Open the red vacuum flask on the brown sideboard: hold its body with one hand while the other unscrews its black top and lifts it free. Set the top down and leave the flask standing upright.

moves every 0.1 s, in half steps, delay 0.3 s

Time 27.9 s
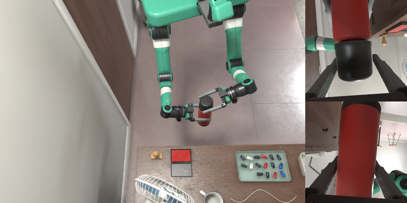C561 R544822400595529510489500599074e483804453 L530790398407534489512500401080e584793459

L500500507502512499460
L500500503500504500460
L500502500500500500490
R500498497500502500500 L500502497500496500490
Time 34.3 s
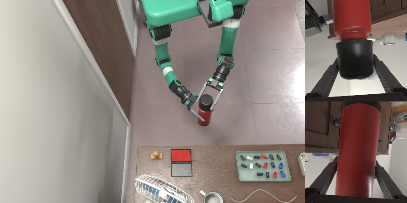C561 R542821395570529435568500573074e480810493 L533787394448534422583500444072e575807485

L501414502500522500500
R500492493500502500500 L510408503500526500500
R498462467500506500500 L548424504500528500500
R496426438500510500500 L589448506500528500500
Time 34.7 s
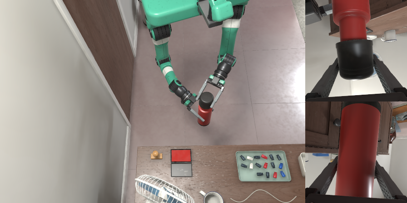C561 R542821395570529435568500573074e480810493 L533778394445534424581500441072e574804477

R496398414500512500500 L622472504500524500500
R495392406499512498500 L628488495500520500500
R492390406499514498500 L604514465500514500500
R490392406497514500500 L571540432
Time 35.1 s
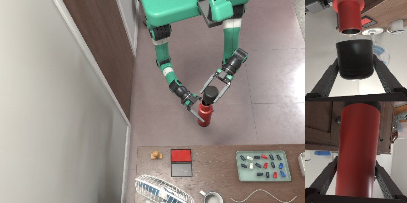C561 R542816391568530433570500572074e481810489 L539765395434534434571500429072e581796464

R490396400498514501500 L534564402500500500500
R492408392497514500500 L512574389500492500500
R492432382499514498500 L500580383499484498500
R492456372499514498500 L497582382499478498500
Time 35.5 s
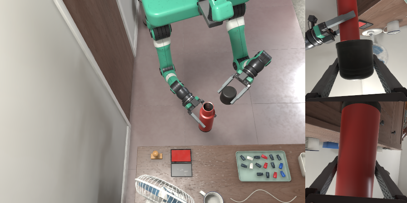C561 R541798375563530428575499566074e487809470 L558766391427534441563500422072e594792461

R489480364500514500500 L497582382499470498500
R489492361500514500500 L498582380499464498500
R487500365500514500500 L500582380499458498500
R490502376500512500500 L502582382499454498500
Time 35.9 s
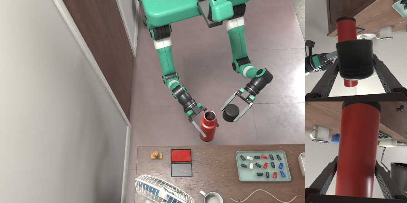C561 R540786355557529424580499560074e491802450 L559779372430534437567500426072e592791459

R490508396498510501500 L504578388500452500500
R494516418501508502500 L502572396502452499500
R496528448501506502500 L504566415502458499500
R500534473 L502558436500464497500
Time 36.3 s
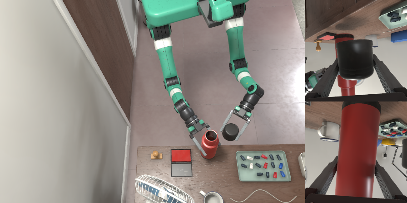C561 R538785332552529419584499554074e494792435 L559793351445534423581500442072e587789456

R502532489 L501550462
R502528496 L497544480499488498500
L497536490
R502506499 L497528492
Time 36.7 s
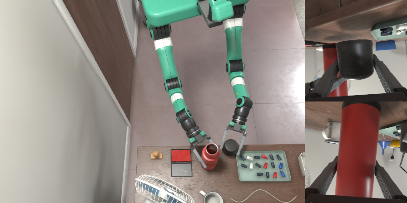C561 R537789320548530418586500550074e495786429 L560804335466535413593501464072e581784450

L497530500
hold
L494528509
hold
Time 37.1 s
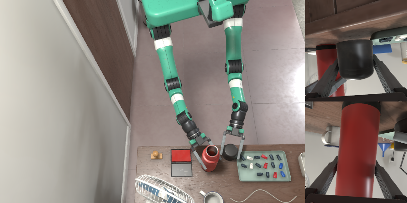C561 R538793320548530417586500550074e495786429 L560808332472534410595499469072e579781448

hold
hold
hold
hold
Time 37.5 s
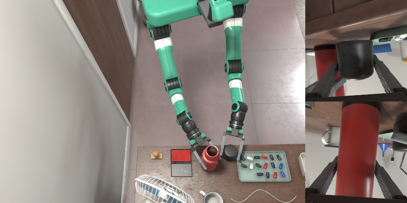C561 R538793320548530418586500550074e495786429 L560808331472533410595497470072e579781448

hold
R500498503
R500502503
R500506503
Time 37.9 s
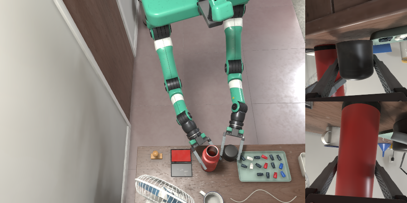C561 R538793320548530418586500550074e495786429 L560808331472533410595497470072e579781448

R498508501
R500498503 L498500501500500500500
R498498501
hold
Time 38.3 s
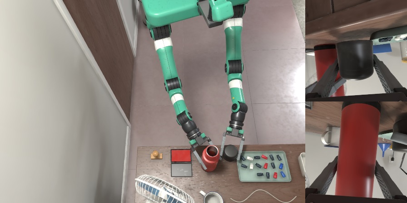C561 R538794320548530417586500550074e495786429 L560808331472533410595497470072e579781448

R498498501
hold
hold
L498498501501502502500
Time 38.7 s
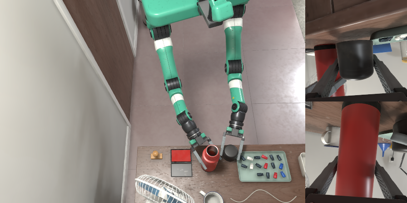C561 R538794320548529417586500550074e495786429 L560808331472533410595497470072e579781447

L492494503
L483494508502504503500
L474498509502506503500
L473506510
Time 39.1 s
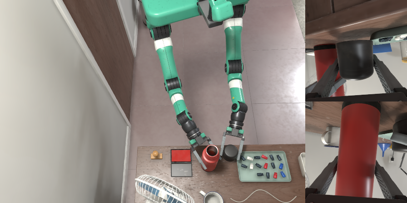C561 R538794320548529417586500550074e495786430 L560808331472533410595497470072e579781448

L474514509502506503500
L484518505
L491520502
R499498498 L497516500
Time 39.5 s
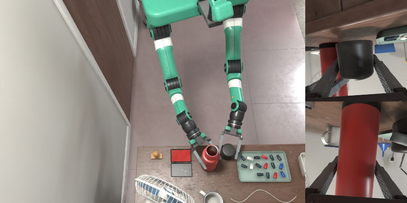C561 R538794320548529417586500550074e495786430 L557808333469534411594499467072e578782448

L500512500
L500506500
hold
hold
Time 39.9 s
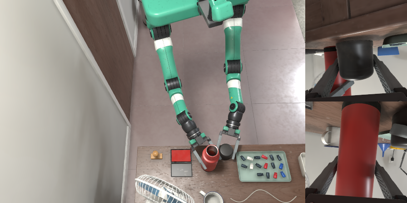C561 R538794320548530417586500550074e495786430 L554811333467534412594500465072e577782448

hold
R499500498500500500510 L499502498500500500510
hold
R500504500
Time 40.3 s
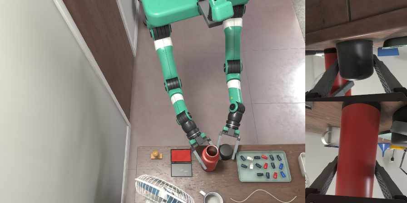C561 R538794320548530418586500550074e495786429 L554812334467534412594500465072e577782448

hold
hold
hold
R494500509 L504498509
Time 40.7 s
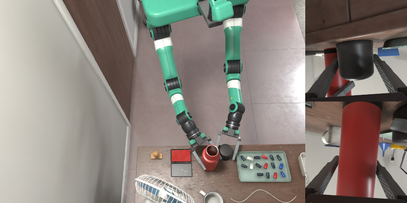C561 R538793320548529417586500550080e495786429 L554812333467534412594500465080e577782448

R483496528 L511494529
R469492553 L522492556
R457490577 L529488583
R446486592 L536486603
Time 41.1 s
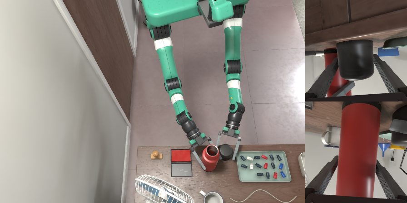C561 R538793320548529418586500550080e495787430 L554812333467534412594500465080e577782448

R439482603 L542482613
R437480609 L543478618
R436478612 L544476619
R448480591 L534480599
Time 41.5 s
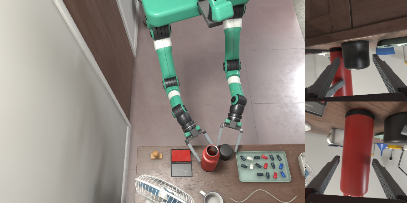C561 R531792331548530417586500550080e491795438 L559810346468535412594500466080e580794461

R469488555 L521488562
hold
R498498501500500500500
hold
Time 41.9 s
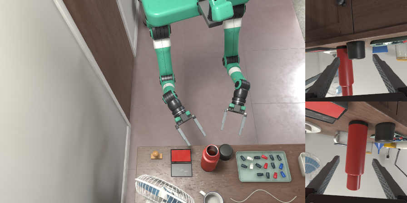C561 R520788350548530417587500550080e486803451 L566807366468535412594500466080e582804478

hold
hold
hold
hold
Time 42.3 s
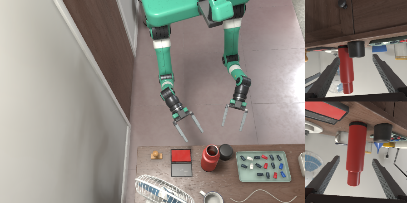C561 R519787352548530417587500550080e485804453 L567806369467534412594500465080e583805480

hold
hold
hold
hold
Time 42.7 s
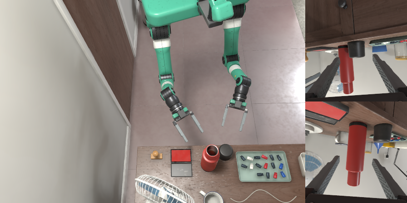C561 R519787352548530417587500550080e485804453 L567806369467534412594500465080e583805480

hold
hold
hold
hold
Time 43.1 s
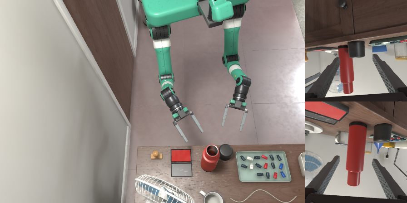C561 R519787352548530417587500550080e485804453 L567806369467534412594500465080e583805480

hold
hold
hold
hold
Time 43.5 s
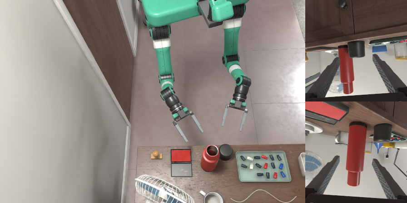C561 R519787353548530417587500550080e485804453 L567806369467534412594500465080e583805480

done
